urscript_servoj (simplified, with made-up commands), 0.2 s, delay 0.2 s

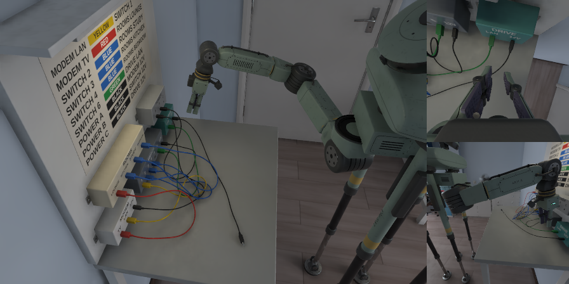R joints 71 100 -75 84 97 -90 4, 781 -254 158, 27 5 -96, 19 -98 0, 24. Torso joints 601. Base. Camera 530 758 894, 12 -74 -67, -99 -16 0
servoj([1.2396, 1.7407, -1.3028, 1.4629, 1.6912, -1.5728, 0.0732])
rq_move(204)
set_torso([0.601])
set_base([0.000, 0.000, 0.0000])

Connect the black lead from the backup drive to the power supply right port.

servoj([1.2394, 1.7992, -1.1721, 1.5463, 1.8352, -1.6935, -0.0882])
